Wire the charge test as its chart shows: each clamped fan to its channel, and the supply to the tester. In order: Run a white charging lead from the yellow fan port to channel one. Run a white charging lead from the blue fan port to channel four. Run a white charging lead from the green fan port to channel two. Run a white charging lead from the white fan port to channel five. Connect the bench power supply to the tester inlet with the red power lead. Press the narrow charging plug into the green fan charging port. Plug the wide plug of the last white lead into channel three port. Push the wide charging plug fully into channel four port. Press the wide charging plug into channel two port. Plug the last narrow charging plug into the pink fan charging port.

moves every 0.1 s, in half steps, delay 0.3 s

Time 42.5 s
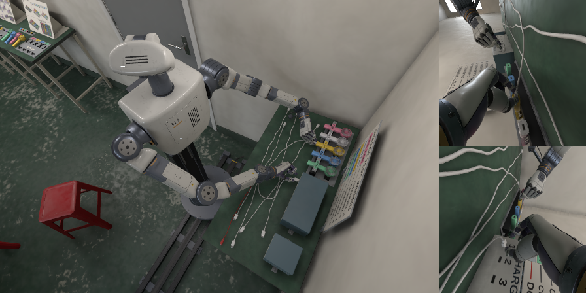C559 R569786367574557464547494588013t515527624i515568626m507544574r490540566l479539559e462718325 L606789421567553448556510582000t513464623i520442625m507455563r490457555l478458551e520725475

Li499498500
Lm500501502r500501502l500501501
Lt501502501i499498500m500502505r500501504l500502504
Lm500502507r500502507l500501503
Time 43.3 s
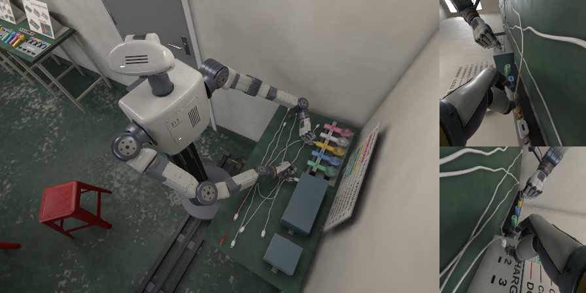C559 R569786367574557464547494588013t515528624i515568626m507544574r490540566l479539559e462718325 L606790421567553448556510582008t514470624i516436626m507457569r490459562l478460555e520725475

L497484503m499500502
L489470507m500500502r500500502
L474456515m500500502l501500501
L459450525500498500500m500500502r500501501
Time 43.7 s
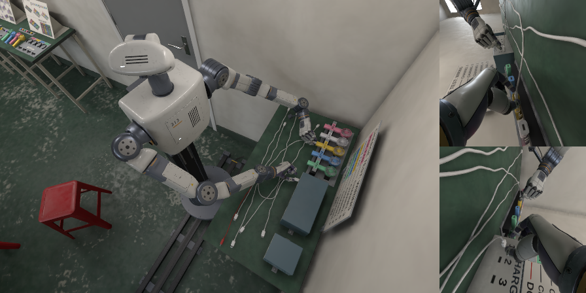C559 R569786367574557464547494588013t515528624i515568626m507544574r490540566l479539559e462718325 L606789421567553448556510582009t515471624i515436626m506457571r490459564l478460558e520724475

L446452538500492500500m500499502r500501501
L442462545500482500500
L452476546500472500500
L467488540500464500500
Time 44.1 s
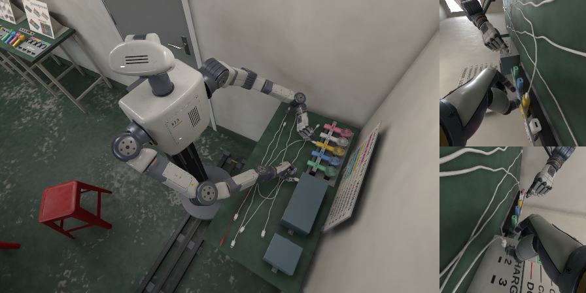C559 R569786367574557464547494588013t515528624i515568626m507544574r490540566l479539559e462718325 L599779426568553450554509584009t515471624i515436626m506457574r490459565l479460559e511719489

L479494533501462498500
L484496533501460498500
L488498532500460500500
L489498530500462500500
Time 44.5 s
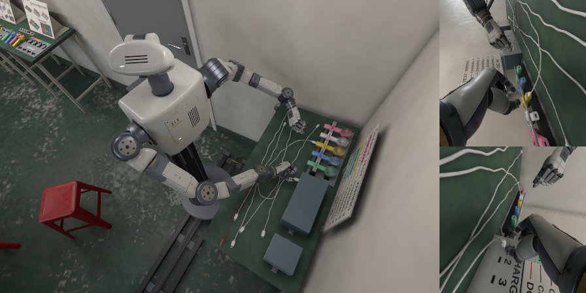C559 R569786367574557464547494588013t515528624i515568626m507544574r490540566l479539559e462718325 L592776434576554464537509592009t515471624i515436626m506456574r490460566l479460559e498716497

L491498529501462498500
L491500529501460498500
L493500529501460498500
L494500527502460501500
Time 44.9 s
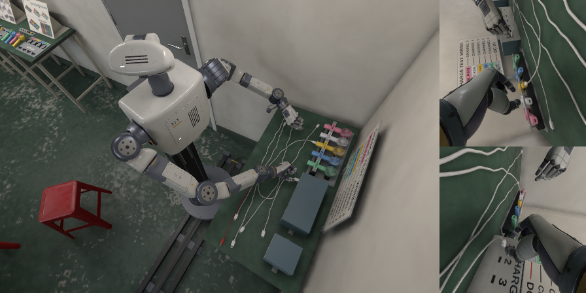C559 R569786367574557464547494588013t515528624i515568626m507544574r490540566l479539559e462718325 L589775441583554486511509599009t515471624i515436626m506456574r490460566l479460559e487716500

L495502528502462501500
L496502526500460500500
L496502526500460500500e500492506
L498500527502460501500e506492506
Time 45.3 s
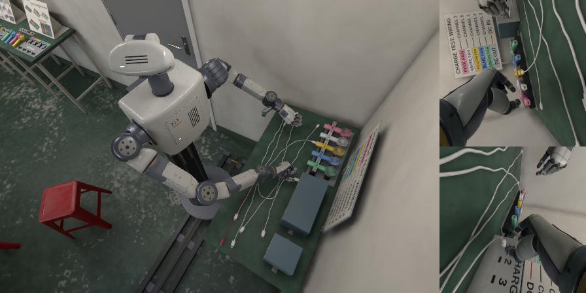C559 R569786367574557464547494588013t515528624i515568626m507544574r490540566l479539559e462718325 L588775449583554513480508598009t515471624i515436626m506456574r490460566l479460559e479714501

L500500527503462499500e508498502
L498502527502462501500e504508495
L500502527502460501500e502516488
L500502527502460501500e500522481
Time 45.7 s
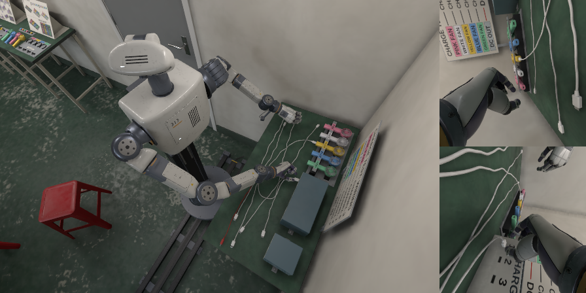C559 R569786367574557464547494588013t515528624i515568626m507544574r490540566l479539559e462718325 L587775455577554536454507588009t515471624i515436626m506456574r490460566l479460559e480713502

L500502527502460501500e497528476
L500504527500462500500e496532472
L500504527500460500500e499536468
L502506528502460501500
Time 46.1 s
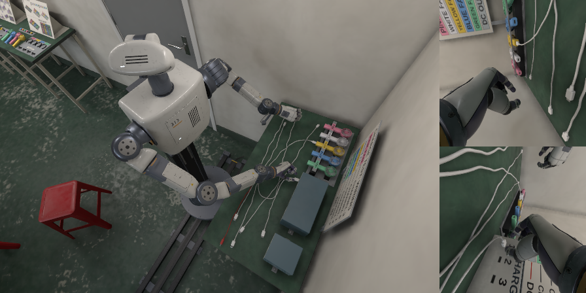C559 R569786367574557464547494588013t515528624i515568626m507544574r490540566l479539559e462718325 L587776461566553554434506575009t515471624i515436626m506456574r490460566l479460559e480716500

L502506526502464501500
L504508522502468501500
L505510518500472500500
L507516513500478500500
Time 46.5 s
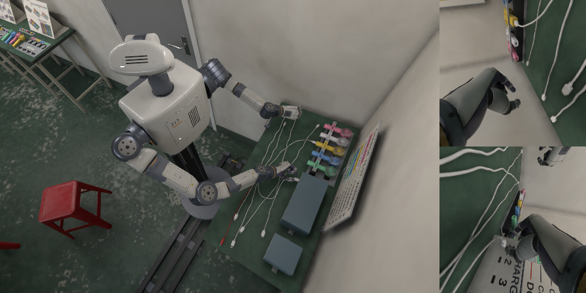C559 R569786367574557464547494588013t515528624i515568626m507544574r490540566l479539559e462718325 L586777467548553569416506554009t515471624i515436626m506456574r490460566l479460559e480723494

L508522507500488500500
L509524499502494501500
L505516497
L501506498500500500500
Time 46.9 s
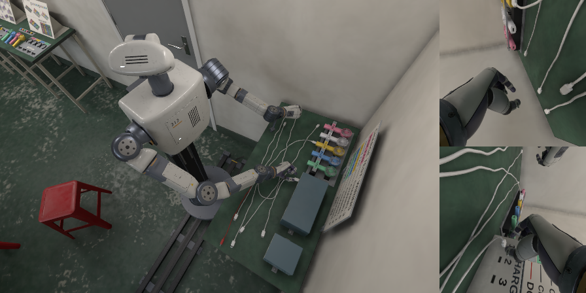C559 R569786367574557464547494588013t515528624i515568626m507544574r490540566l479539559e462718325 L587779471535553577408506538009t515471624i515436626m506456574r490460566l479460559e481729487

hold
hold
hold
R499500497 B500501500
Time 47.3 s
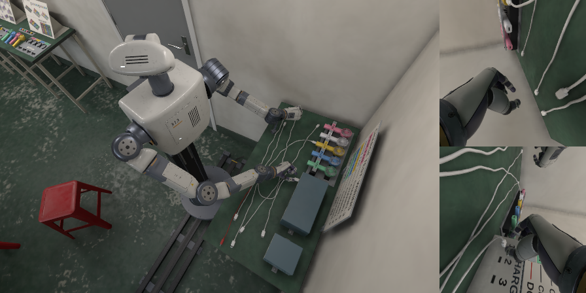C559 R569786367574557464547494588013t515528624i515568626m507544574r490540566l479539559e462718325 L587782470534553578407505537009t515471624i515436626m506456574r490460566l479460559e482731485

R496500492 B499504500
R492500485 B498507500
R489500482 B498510500
R488500479 B498513500
R488500477 L502502501 B497514500
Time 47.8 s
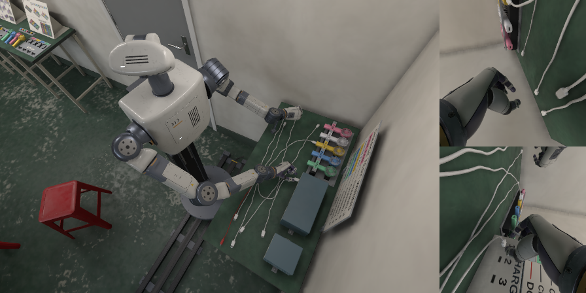C559 R569786367574557464547494588013t515528624i515568626m507544574r490540566l479539559e462718325 L588782471534553578407505537009t515471624i515436626m506456574r490460566l479460559e483731486

R487500475 B497513500
R488500479 B498511500
R489500482 B498509500
R492500487 B498506500
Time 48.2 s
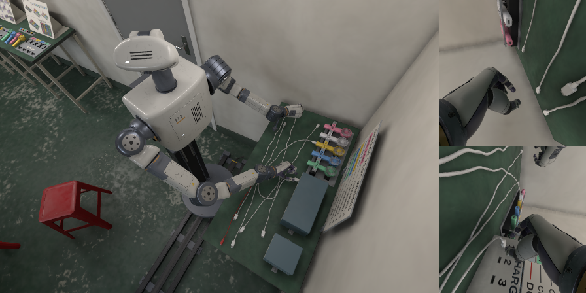C559 R569786367574557464547494588013t515528624i515568626m507544574r490540566l479539559e462718325 L590782475534553578407505537009t515471624i515436626m506456574r490460566l479460559e485731490

hold
hold
hold
hold
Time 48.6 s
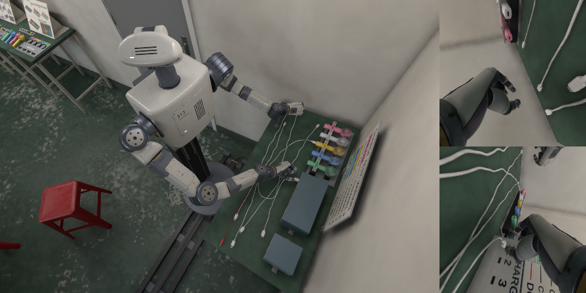C559 R569786368574557464547494588013t515528624i515568626m507544574r490540566l479539559e462718325 L593782479534553578407505537009t515471624i515436626m506456574r490460566l479460559e487731493

hold
hold
R503504499499498497500
R506510495497496495500
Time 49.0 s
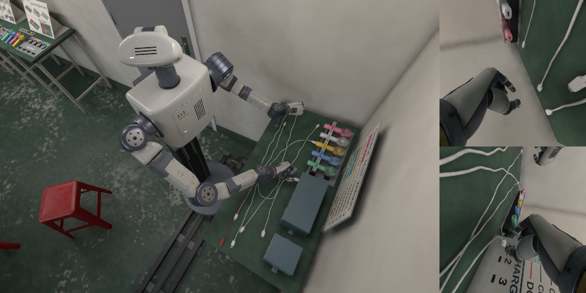C559 R569786367574557464547494588013t515528624i515568626m507544574r490540566l479539559e462718324 L592782479534553578407505537009t515471624i515436626m506456574r490460566l479460559e487731493

R508514494497496495500e476536528
R508518494495496494500e474540536
R506518495
R503514497
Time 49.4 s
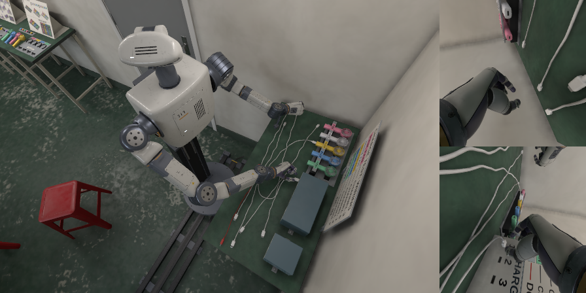C559 R570786367575556465546494589013t515528624i515568626m507544574r490540566l479539559e461720326 L592782479534553578407505537009t515471624i515436626m506456574r490460566l479460559e487731493

R503506499
R500504500
hold
hold
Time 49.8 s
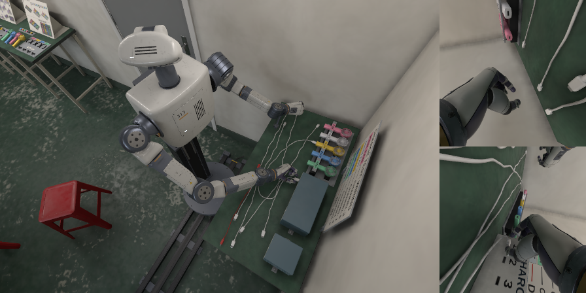C559 R571790366577553465544495590013t515528624i515568626m507544574r490540566l479539559e457726332 L592782479534553578407505537009t515471624i515436626m506456574r490460566l479460559e487731493

hold
Rt500504500i500493499
hold
Rt500504500i500494500
Rt500503500i500496500
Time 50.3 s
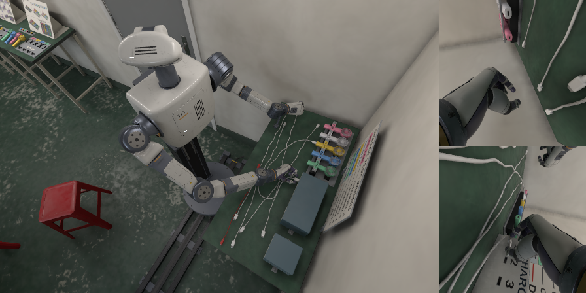C559 R571790366577553465544495590013t515528624i515567626m507544574r490540566l479539559e457726332 L592782479534553578407505537009t515471624i515436626m506456574r490460566l479460559e487731493

Rt500504500i500496500
Rt500499500i500497500
Rt501509497i502490496m500500499r500500499l500500499
Rt502519493i504480492m500500497r500500497l500500497
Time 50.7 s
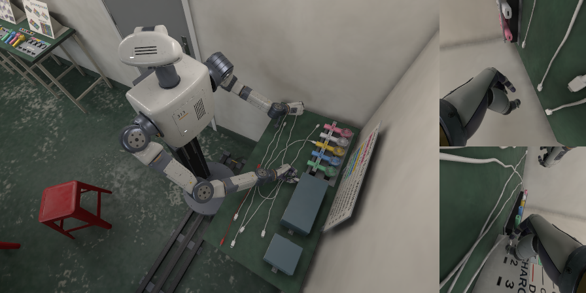C559 R571790366577553465544495590006t515531624i515561626m507544574r490540566l479539559e457726332 L592782479534553578407505537009t515471624i515436626m506456574r490460566l479460559e487731493

Rt503527489i505474487l501500497
Rm500500497r500500497
Rt503525490m500500497r500500497l501501498
Rm500500497l501501498
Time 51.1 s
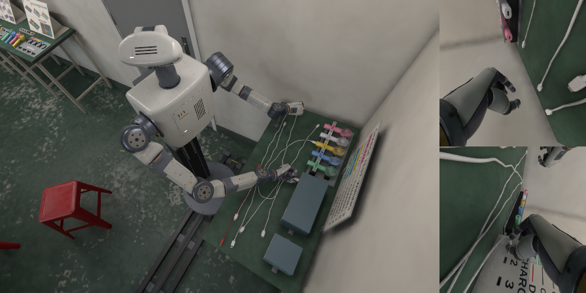C559 R571790366577553465544495590003t515533624i517558625m507544571r490540563l479539557e457726332 L593782479534553578407505537009t515471624i515436626m506456574r490460566l479460559e487731493

Rm500500497r500500497l500500498
Ri504475488m500500497l500500498
Rm500500497r500501497l500500498
R500498500
R504496501503502505500t503526489i504474487m500500497r500501498l500501498
R507496498503504509500
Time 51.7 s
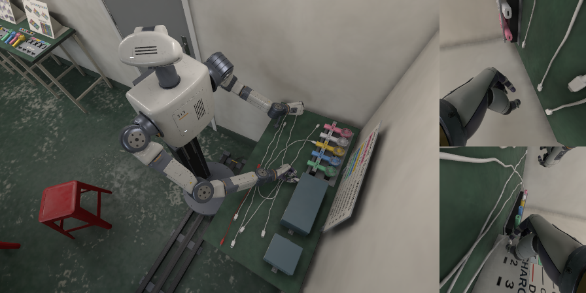C559 R571790366577553465544495590003t515533624i517558625m507544567r490540560l479540554e457726332 L592782479534553578407505537009t515471624i515436626m506456574r490460566l479460559e487731493

R510496495501504509500
R509498492498502506500t503526489m500501499r499501499l500501499
R509500492497500501500
hold
